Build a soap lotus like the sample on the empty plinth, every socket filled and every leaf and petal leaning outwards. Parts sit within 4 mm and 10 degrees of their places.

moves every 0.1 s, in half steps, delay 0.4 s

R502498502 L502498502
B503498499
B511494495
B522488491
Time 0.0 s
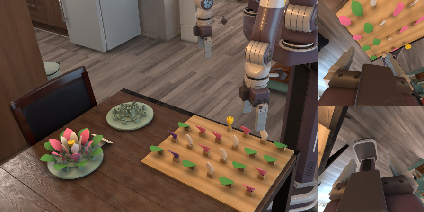C533 R538665618499600500482500598094e560543627 L561663478499600499483501598094e586548509

B533482486
B543477482
B550473479
B554470477
B556469476
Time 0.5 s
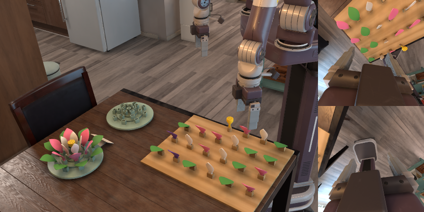C533 R531665623499600500485500599094e551543632 L551663482499600500485500599094e575548513

B557469476
B555470477
B551472478
B544476481
R506498501 B535481485
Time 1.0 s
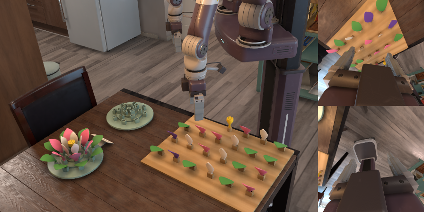C533 R502665642499600500493500600094e524543649 L510663500500600500493500600094e537548529

B525487489
B514493494
hold
hold
hold
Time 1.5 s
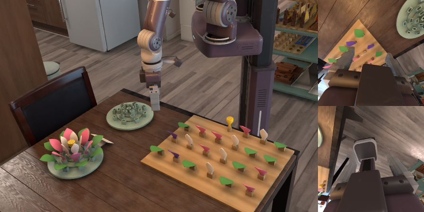C533 R481666659500600500500500600094e505543663 L479663517500600499500501600094e511548542

hold
hold
hold
hold
hold
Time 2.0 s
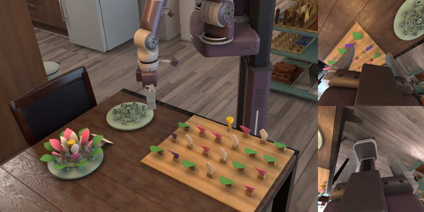C533 R481665659499600500500500600094e504543664 L479663516499600500500500600094e509548543

hold
R500498502
R500498502e512504503 L500496502e505504507
Re522506504 Le511510511
Re528510505 Le515514514
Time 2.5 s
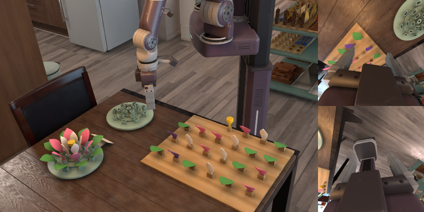C533 R481665659499600500500500600094e504543664 L479663516499600500500500600094e509548543

Re530512505 Le515514514
Re532514505 Le515516514
R500498500e530516505 Le515518514
Re528516505 Le515518514
Re526516505 L502500502e513518511
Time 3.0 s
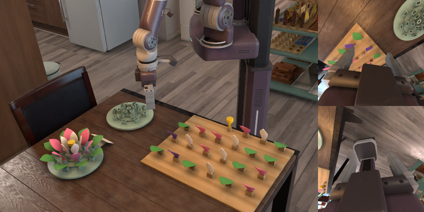C533 R481665659499600500500500600094e509545665 L479663516499600499500501600094e512551545

R502500502e522514504 Le509516509
Re514512503 Le507512507
hold
hold
hold
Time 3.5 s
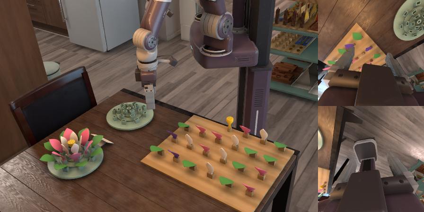C533 R481665659499600500500500600094e516549666 L479663517499600500500500600094e515555549

L502500500
hold
L502498500500500500468
L511500493
L522504480500498500500
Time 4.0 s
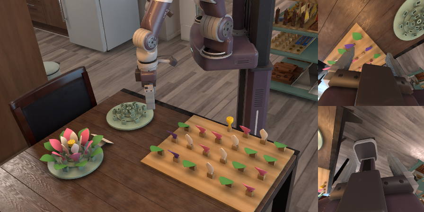C533 R481665659499600500500500600094e517550666 L479664516499600500500500600094e516556549

L540512460500488500500
L558518439500478500500
L574522425500468500500
L583524416498460500500
L587524412498458498500
L587524410498458498500
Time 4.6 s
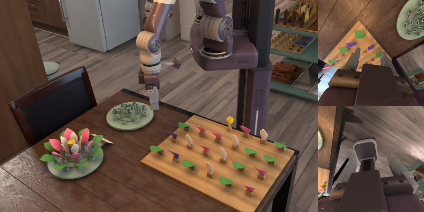C533 R481665659499600500500500600094e517550666 L485665510499600500494500600062e518558544

L587524410498456498500
L587526410498456498500
L587526410498456500500
L587524410498456500500
L587524410498458498500
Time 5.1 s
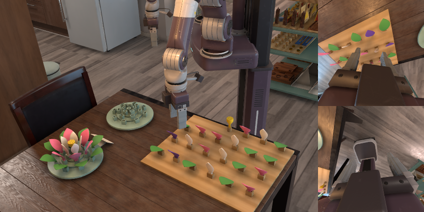C533 R481665659499600500500500600094e517550666 L506672487499600501460499591062e527565528

L583526412498462498500
L569530428498472498500
L551534447496484498500
L529532471
L511524491
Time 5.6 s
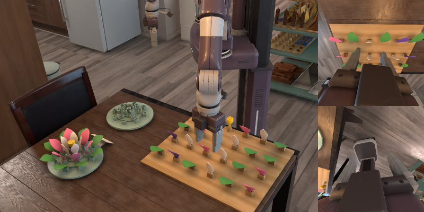C533 R481665659499600500500500600094e517550666 L531680460499600501426499567062e539578513

L502512500498500500500
hold
hold
hold
hold
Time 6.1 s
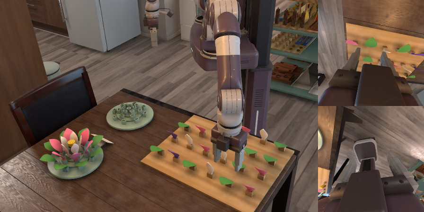C533 R481665659499600500500500600094e517550666 L538687453500600500421500561062e542587507

hold
L500496504
hold
hold
L500498502
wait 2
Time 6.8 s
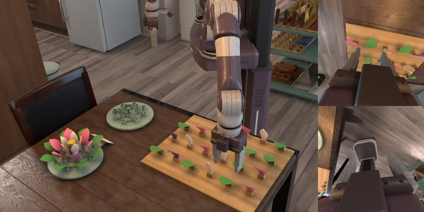C533 R481665659499600500500500600094e517550666 L538687453500600500421500561062e542586507

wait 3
L500510502
L500526500
L500544500
L498554498498500500500
L498554500
L500544502
L502534502
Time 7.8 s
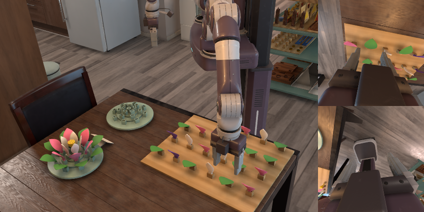C533 R481665659499600500500500600094e517550666 L538694453500600500421500561062e542590506

L502526502
L500514502
hold
L500498502
L500498502498500500460
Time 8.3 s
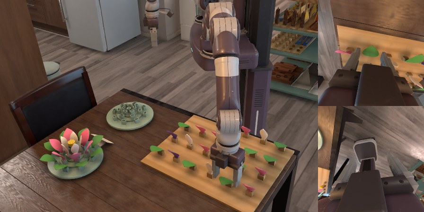C533 R481665659499600500500500600094e517550666 L538704453500600500421500561062e542599503

L500498502500500500460
L502498502500500500460
L502498500500500502490
L500498502500500502490
L500498502500500500490
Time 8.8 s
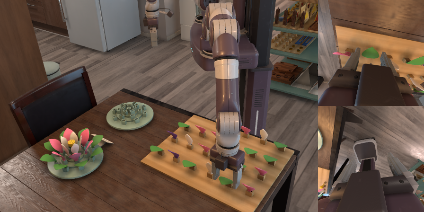C533 R481665659499600500500500600094e517550666 L538705453500600499421501561048e542599503

hold
hold
hold
hold
L500480500
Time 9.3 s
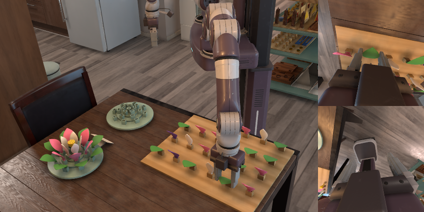C533 R481665659499600500500500600094e517550666 L538705453500600499421500561048e542599503

L500460500
L502434502
L499414506
L487404529500506500500
L470410555500516500500
L458442582502538500500
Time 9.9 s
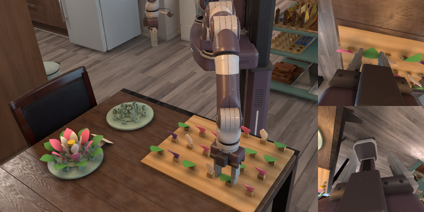C533 R481665659499600500500500600094e517550666 L538695453500600499421501561048e542594505

L450476598504560500500
L448494597504574500500
L451498592504580500500
L453500590502580502500
L455500592502580502500
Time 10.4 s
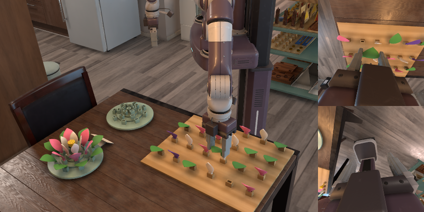C533 R481665659499600500500500600094e517550666 L530681468500600498440501580048e538574517

L455498592502580502500
L455498590504580500500
L455498590504580500500
L455498590502580500500
L455498590502580502500
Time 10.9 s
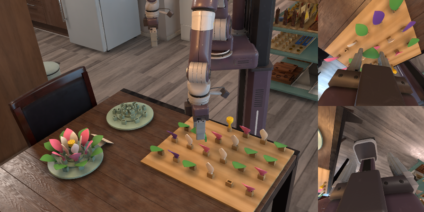C533 R481665659499600500500500600094e517550666 L517681491499600499508501600048e530566529

L455498590502580502500
L455500590502580500500
L455500590504580500500
L457500590504580500500
L455498588502580500500
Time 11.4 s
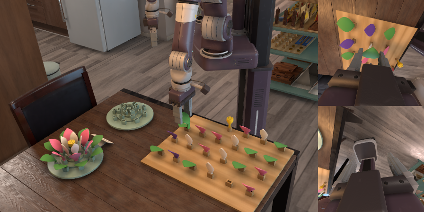C533 R481665659499600500500500600094e517550666 L503681517500600500577500564048e522561540

L455498588502580500500
L455498590504580500500
L457500588504580500500
L455500588504580500500
L455500588504580500500
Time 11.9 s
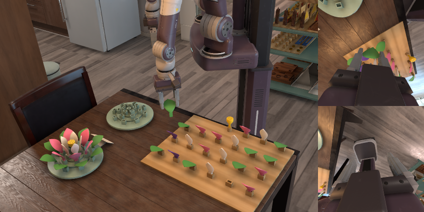C533 R481665659499600500500500600094e517550666 L492681537502600500600498504048e514559553

L455500588502580502500
L453500594502576502500
L450502596504568500500
L456512584504546500500
L466520565502524500500
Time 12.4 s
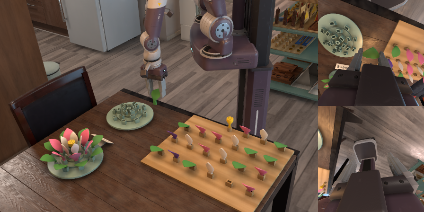C533 R481665659499600500500500600094e517550666 L479681563503600498573497431048e506560568

L480524538502510502500
L495520514
L502512502
hold
hold
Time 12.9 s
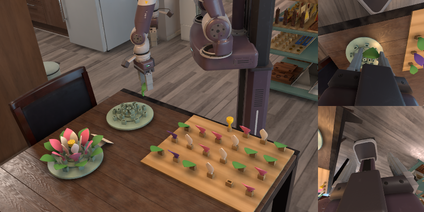C533 R481665659499600500500500600094e517550666 L470686580503600498549497413048e498564579

L502498500
hold
hold
L502498498
L504498498
hold
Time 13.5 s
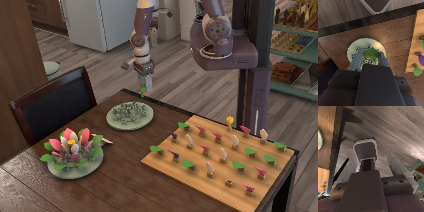C533 R481665659499600500500500600094e517550666 L470686580502600498549498413048e497565579

hold
hold
hold
L502500500
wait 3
L502512504
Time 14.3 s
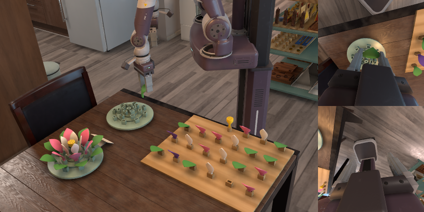C533 R481665659499600500500500600094e517550666 L470687579502600498549498413048e498565579

L501528508498500502500
L503544508
L502548504
L502536502
L502518500
L502506500
